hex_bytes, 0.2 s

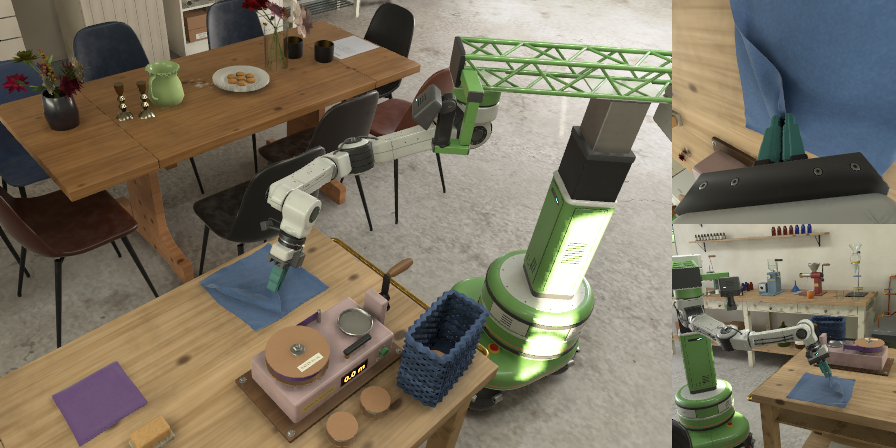R -104 1059 1049, -30 90 -32, 42 43 80, 7. Camera 1966, 3 63 78, 100 -5 0

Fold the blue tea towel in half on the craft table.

7D97307E792E8776B2EF0
